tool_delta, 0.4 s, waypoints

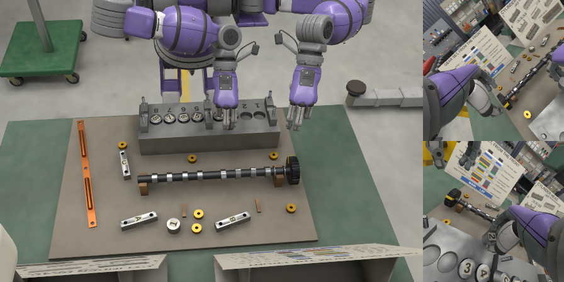R 58 856 817, 0 100 -1, -1 -1 -100, 27, tips 15 27 124, 24 70 125, 6 69 124, -10 43 56. L 219 785 759, 0 100 0, 17 0 99, 46, tips 15 -16 124, 24 -77 125, 6 -77 125, -10 -40 66. Base. Camera 1001, 1 76 65, 100 -1 0

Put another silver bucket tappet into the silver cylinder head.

R552436502500500490486t502519494i499489498m500491497r500500500 L500500500500500501500t500500500i500500500r500500500 B500500500
